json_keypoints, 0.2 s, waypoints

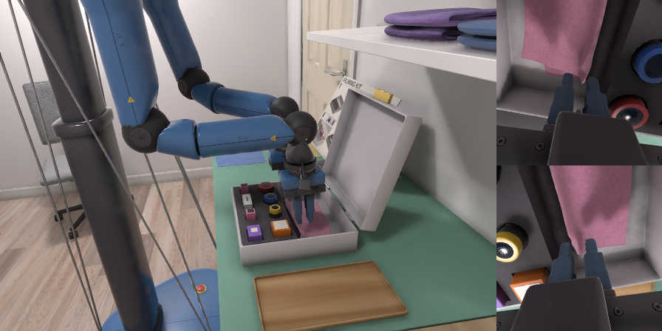R 411 -240 67, 5 -1 -100, 100 0 5, 16. L 410 -92 65, 5 0 -100, -100 0 -5, 16. Base. Camera 228 -870 517, 8 90 -43, 99 -12 -6
{"right": {"points": [404.9, -239.2, 186.8, 393.3, -240.0, 66.0, 429.4, -240.1, 68.0]}, "left": {"points": [404.4, -92.5, 185.2, 392.2, -92.4, 64.4, 428.3, -92.4, 66.2]}, "base": [0.0, 0.0, 0.000]}

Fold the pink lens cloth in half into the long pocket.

{"right": {"points": [411.6, -236.7, 205.7, 396.7, -237.1, 85.2, 432.9, -237.2, 86.2]}, "left": {"points": [412.2, -89.7, 203.6, 396.7, -89.7, 83.3, 432.8, -89.6, 84.0]}}
